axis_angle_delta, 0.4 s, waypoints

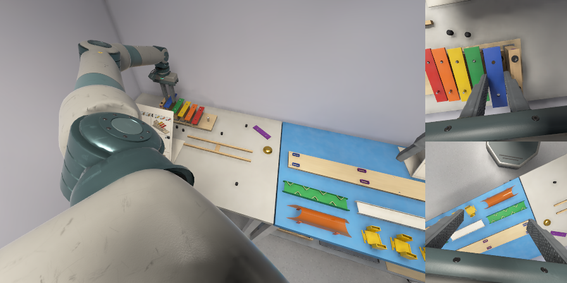R 511 -107 1268, 0 0 -100, 0 100 0, 128. L 414 842 907, 0 0 -100, -55 83 0, 32. Base. Head 51 52. Camera 102 61 1548, 38 47 -80, 78 -63 0

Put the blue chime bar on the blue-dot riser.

left position: 0.0 -0.1 -1.3; rotation: -0.87 0.49 0.02 0.2; gripper: 3.0
base: 0.0 0.0 0.0
